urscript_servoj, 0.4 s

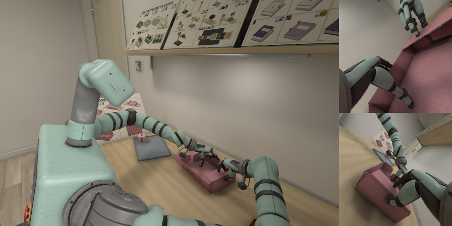R joints 72 51 -44 79 141 -69 -44, 603 -88 819, 2 42 -91, 5 91 42, 19, tips 13 18 105, 13 62 106, 5 37 62. L joints 90 52 -81 94 40 -29 67, 662 34 788, 32 -26 -91, -70 59 -41, 60, tips 14 14 100, 13 -81 106, 5 -37 64. Torso joints 114. Base. Camera 74 -505 1314, 51 79 -32, 84 -55 -2
servoj([1.2497, 0.8892, -0.7699, 1.3863, 2.4560, -1.2125, -0.7664]) # right
rq_move(196) # right
set_thumb([0.013, 0.018, 0.105]) # right
set_index([0.013, 0.062, 0.106]) # right
set_middle([0.005, 0.037, 0.062]) # right
servoj([1.5707, 0.9154, -1.4116, 1.6425, 0.6897, -0.5019, 1.1620]) # left
rq_move(66) # left
set_thumb([0.014, 0.014, 0.100]) # left
set_index([0.013, -0.081, 0.106]) # left
set_middle([0.005, -0.037, 0.064]) # left
set_torso([0.114])
set_base([0.000, 0.000, 0.0000])

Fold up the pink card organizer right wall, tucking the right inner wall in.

servoj([1.4996, 0.8668, -1.0292, 1.3837, 2.2272, -1.3375, -0.4301]) # right
rq_move(194) # right
set_thumb([0.013, 0.017, 0.105]) # right
set_index([0.013, 0.061, 0.105]) # right
servoj([1.5621, 0.9065, -1.4166, 1.6271, 0.6847, -0.4878, 1.1566]) # left
rq_move(64) # left
set_thumb([0.015, 0.015, 0.099]) # left
set_index([0.013, -0.079, 0.106]) # left
set_middle([0.005, -0.036, 0.062]) # left
set_torso([0.113])
set_base([0.000, 0.000, 0.0001])
